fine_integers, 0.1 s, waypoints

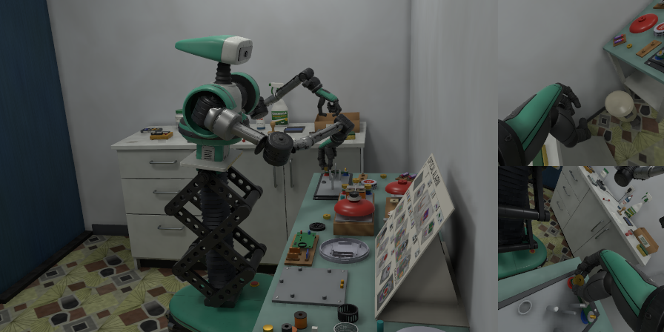R 444 56 46, 0 0 -100, -62 78 0, 19, tips 15 31 125, 24 64 126, 7 65 126, -10 40 66, -22 39 60. L 432 363 192, 0 0 -100, -100 9 0, 12, tips 18 -28 106, 18 -66 108, 6 -43 74, -10 -40 66, -22 -39 59. Base. Camera 647 -1959 648, -25 93 -28, 97 24 -7
44421,5638,4620,10361,-29638,-6,1875,1509,3104,12522,2375,6415,12606,656,6542,12609,-1016,4030,6579,-2170,3876,5965,43200,36344,19191,-21153,23185,17,1183,1774,-2769,10647,1753,-6598,10790,582,-4306,7385,-950,-3990,6590,-2155,-3926,5946,0,0,0

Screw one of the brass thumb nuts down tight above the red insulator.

44393,5628,4678,8467,-30251,64,213,1568,4357,12010,2257,5731,12366,559,6005,12285,-1016,4030,6379,-2070,3976,5765,43187,36370,19196,-21152,23189,11,1280,1771,-2764,10648,1737,-6601,10726,576,-4320,7411,-952,-4080,6575,-2129,-3932,5895,0,-30,-2
